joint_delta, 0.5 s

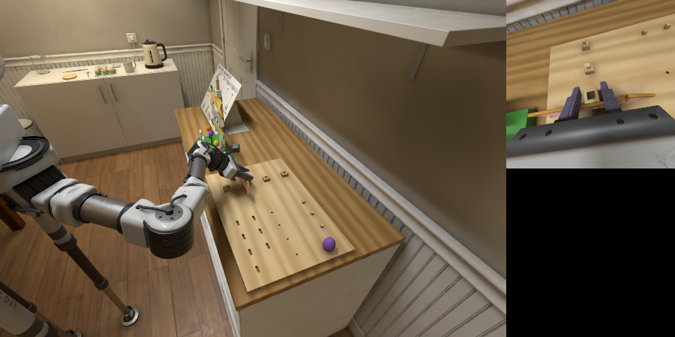R joints 45 89 -100 120 34 -74 -92, 811 106 892, 76 0 -65, -1 -100 0, 36. Torso joints 621. Base. Camera 561 -578 1498, 29 73 -62, 93 -37 1

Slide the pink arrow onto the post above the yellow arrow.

R502515521504525494491464 B500500500
